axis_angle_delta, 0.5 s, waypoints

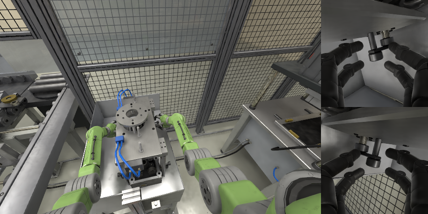R 775 -123 39, 63 38 -68, 62 28 73, 39, tips 18 -30 147, 18 25 146, -18 26 146, -18 -26 146. L 764 176 40, 66 -34 -68, -64 23 -73, 40, tips 18 30 147, 18 -26 147, -18 -26 146, -18 26 147. Base. Head -11 42. Camera 115 -15 798, 73 -14 -67, -18 -98 0

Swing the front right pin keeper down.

right position: 0.5 -0.1 -0.1; rotation: -0.38 -0.37 -0.85 0.3; gripper: 2.4; thumb: 0.1 0.6 0.0; index: 0.0 0.0 0.0; middle: 0.0 0.0 0.0; ring: 0.0 0.0 0.0
left position: 0.5 0.2 -0.2; rotation: 0.42 -0.32 0.85 0.7; gripper: 2.5; thumb: 0.0 -0.5 -0.1; index: 0.0 0.0 0.0; middle: 0.0 0.0 0.0; ring: 0.0 0.1 0.0
base: 0.0 0.0 0.0
head: -0.1 0.0
